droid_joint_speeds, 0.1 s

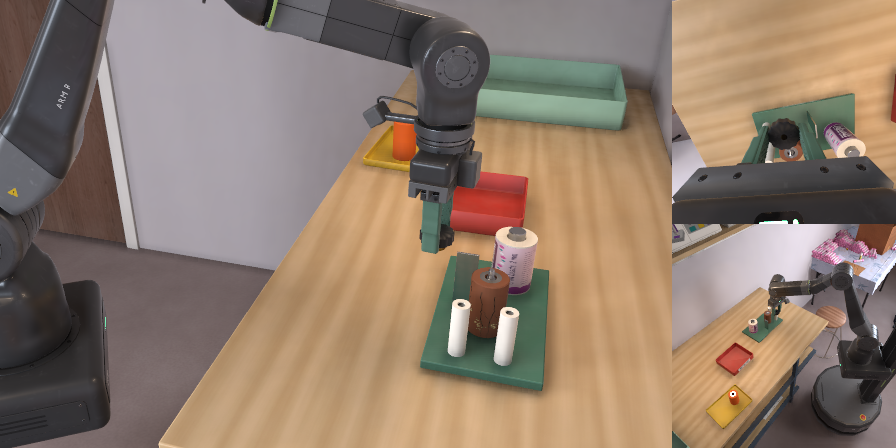R joints 12 39 67 0 73 29, 602 -181 932, 1 0 -100, 65 76 0, 41. Torso joints 362. Base. Camera 253 -861 1372, 26 83 -49, 95 -30 0

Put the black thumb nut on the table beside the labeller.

[-0.08, -0.10, 0.50, 0.00, -0.41, -0.54, 0.72, 0.000, 0.000, 0.000, 0.00]
